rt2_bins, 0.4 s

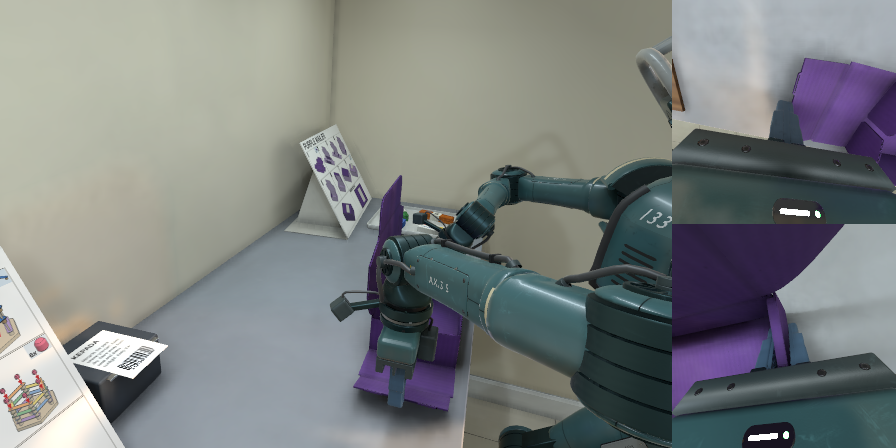R 470 -119 21, 55 3 -84, 4 -100 -1, 14. L 421 249 42, -2 2 -100, 3 -100 -2, 0. Base. Camera 356 757 480, 29 -89 -35, -94 -33 5

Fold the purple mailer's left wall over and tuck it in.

0 128 128 128 128 128 128 222 128 135 123 128 128 128 255 128 128 128
